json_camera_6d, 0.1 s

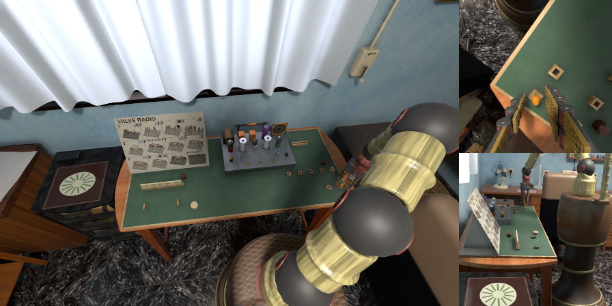R 565 154 1006, 0 58 82, -73 -56 39, 36. Base. Camera 960, 0 -58 -82
{"arm": {"position": [0.565, 0.154, 1.006], "rotation": [-0.685, 0.594, -0.423, -0.729, -0.559, 0.395], "gripper": 0.036}, "base": [0.000, 0.000, 0.000]}

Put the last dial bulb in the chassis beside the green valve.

{"arm": {"position": [0.566, 0.154, 1.007], "rotation": [-0.685, 0.594, -0.421, -0.729, -0.562, 0.392], "gripper": 0.000}, "base": [0.000, 0.000, 0.000]}
